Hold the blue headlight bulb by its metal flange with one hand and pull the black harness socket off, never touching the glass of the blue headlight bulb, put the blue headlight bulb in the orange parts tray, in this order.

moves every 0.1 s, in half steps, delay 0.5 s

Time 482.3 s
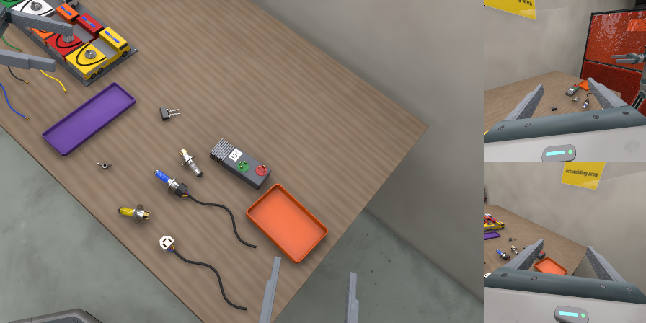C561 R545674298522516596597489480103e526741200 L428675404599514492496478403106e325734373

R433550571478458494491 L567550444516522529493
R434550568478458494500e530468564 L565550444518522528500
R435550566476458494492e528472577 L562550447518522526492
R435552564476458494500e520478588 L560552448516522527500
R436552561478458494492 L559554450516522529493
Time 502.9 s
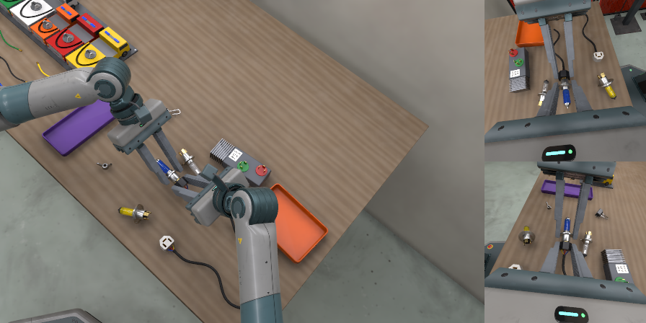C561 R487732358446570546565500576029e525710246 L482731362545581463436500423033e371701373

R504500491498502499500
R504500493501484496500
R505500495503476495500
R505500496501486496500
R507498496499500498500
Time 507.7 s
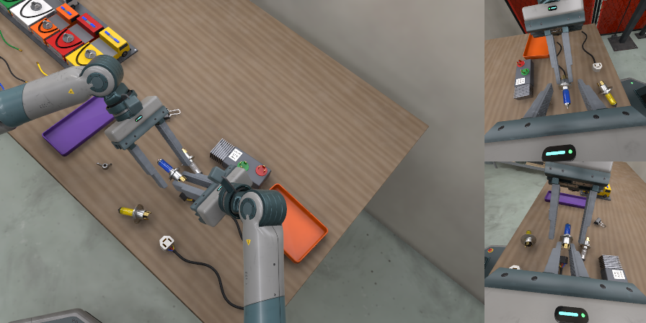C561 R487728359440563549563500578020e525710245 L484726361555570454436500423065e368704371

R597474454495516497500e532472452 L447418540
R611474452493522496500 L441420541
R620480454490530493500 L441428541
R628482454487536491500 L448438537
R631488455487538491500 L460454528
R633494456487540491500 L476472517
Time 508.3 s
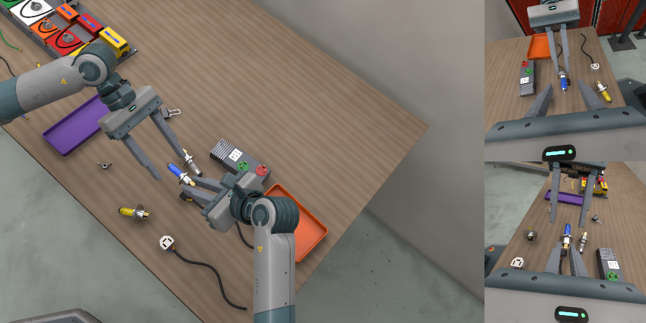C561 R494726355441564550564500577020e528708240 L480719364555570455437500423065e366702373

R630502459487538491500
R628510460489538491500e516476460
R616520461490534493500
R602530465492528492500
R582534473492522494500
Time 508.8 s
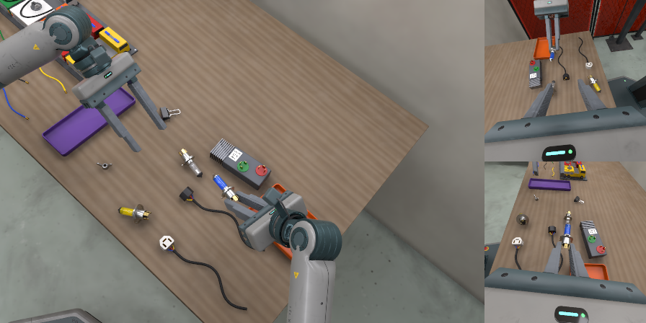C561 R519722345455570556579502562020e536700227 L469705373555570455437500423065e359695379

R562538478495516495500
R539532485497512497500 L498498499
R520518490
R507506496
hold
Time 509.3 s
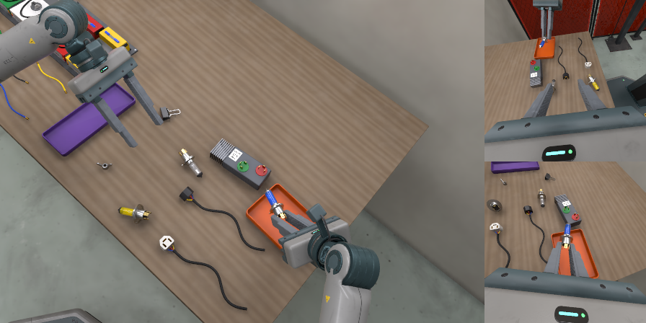C561 R545725336473576559592502540020e539695217 L468704374555570455436500423065e359694380

hold
hold
hold
hold
R496496501
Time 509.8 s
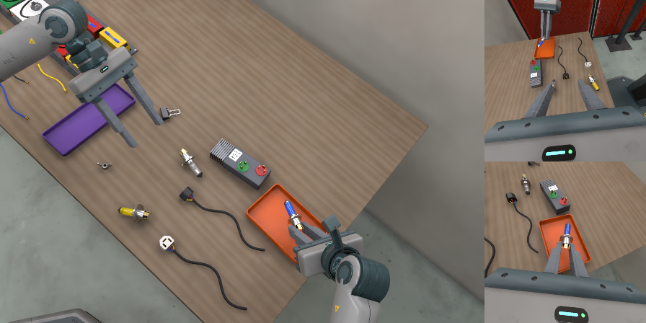C561 R554731333480578559595501532020e539695215 L468704374555570455436500423065e359694380

hold
R496496501
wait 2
R496512499499500498500
R496528499
R496538499
R498536499
R498526499499500498500
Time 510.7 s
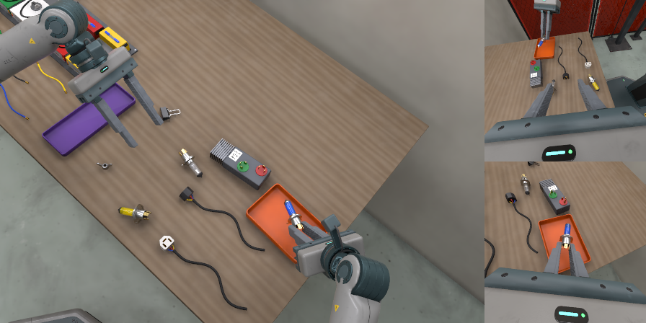C561 R554731334480578559595501532020e539695215 L468704374555570455436500423065e359694380

R498518499
R498510501
hold
hold
hold
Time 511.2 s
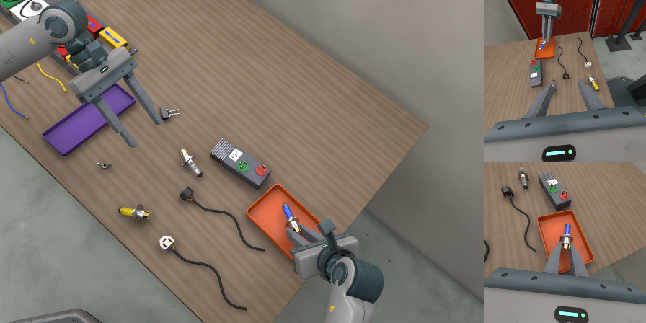C561 R554737334480578559595500532020e538697215 L468704374555570455436500423065e359694380

R498496499
hold
hold
R498496499500500500527
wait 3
R498494499
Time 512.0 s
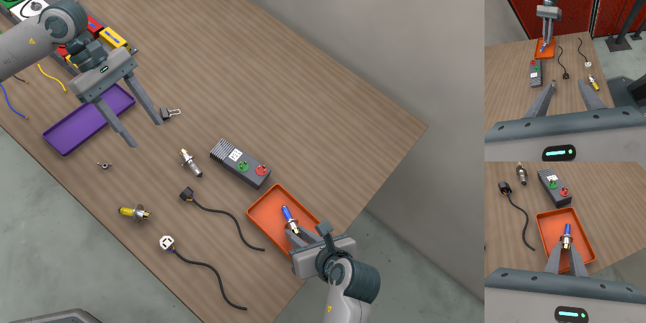C561 R554739334480579559595500532020e537697215 L468704374555570455436500423065e359694380

R498472494
R499444490
R503412482
R506392476
R508386469e524454491
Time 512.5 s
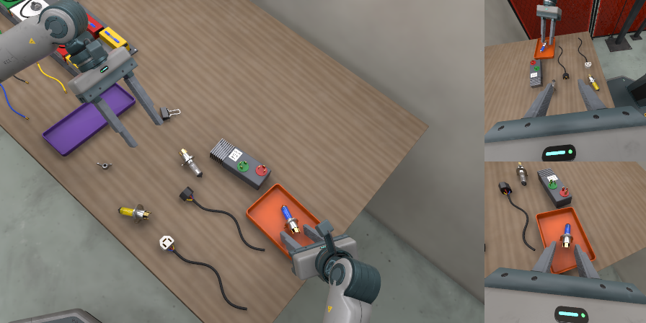C561 R554739334480579558595500532047e537697215 L468704374555570455436500423065e359694380

R509386466
R507400467
R506418471
R503446481
R499472490
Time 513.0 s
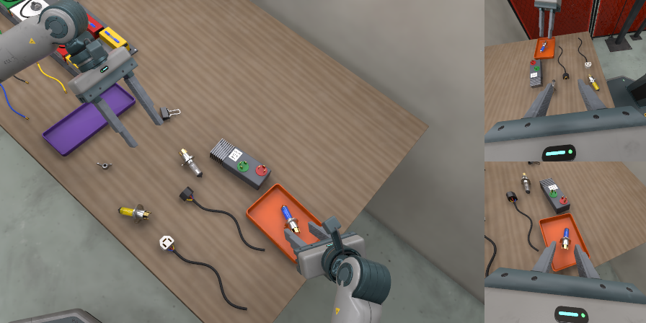C561 R555728331481579559595499532047e540692213 L468704374555570454436500423065e359694380

hold
hold
hold
hold
hold
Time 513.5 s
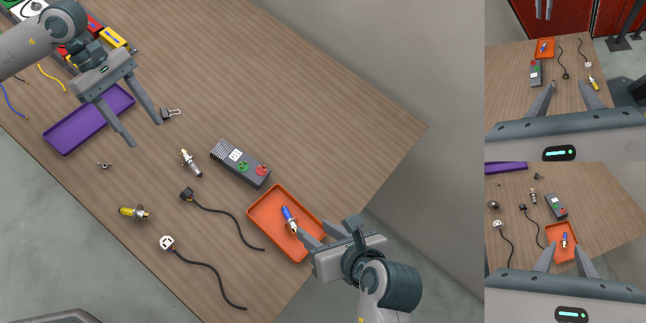C561 R557708325481579559595499532047e544683209 L468704373555570455436500423065e359694380

hold
hold
hold
hold
hold
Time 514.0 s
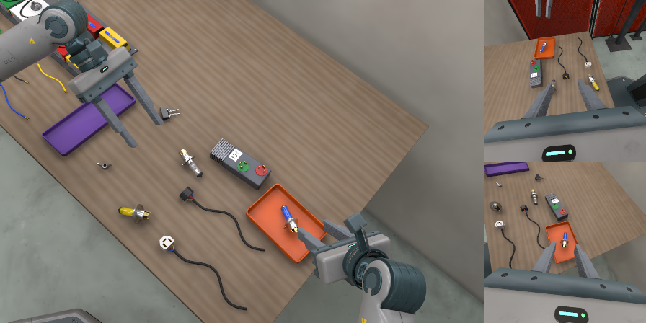C561 R557707325480579559595500532047e544683209 L468704374555570454436500423065e359694380

hold
hold
hold
hold
hold
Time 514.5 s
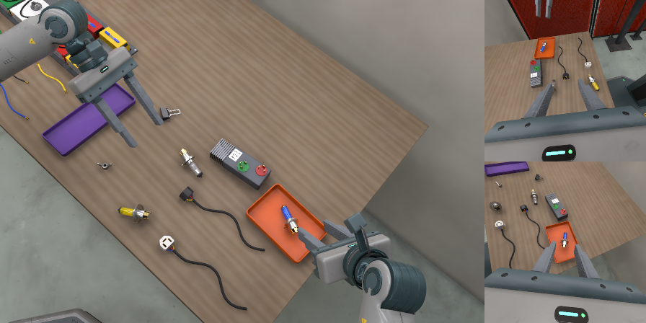C561 R557707325480579559595500532047e544683209 L468704374555570455436500423065e359694380

done
